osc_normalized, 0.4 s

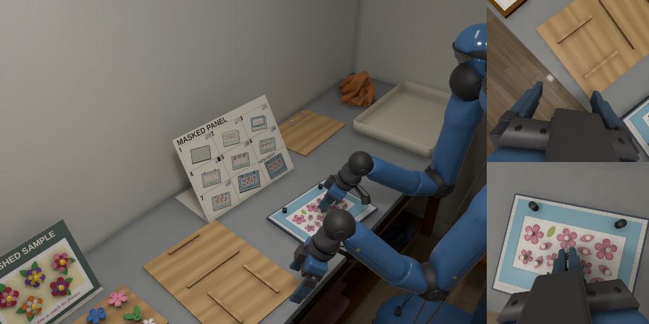R 470 -139 40, 44 -14 -89, -31 -95 0, 8. L 547 262 123, 42 2 -91, 5 -100 0, 94. Base. Camera 536 1093 1107, 13 -80 -59, -99 -12 -4

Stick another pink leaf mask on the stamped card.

[0.003, -0.002, -0.036, 0.000, 0.000, 0.000, 0.50, 0.000, 0.000, 0.000, 0.000, 0.000, 0.000, -1.00, 0.000, 0.000, 0.000]
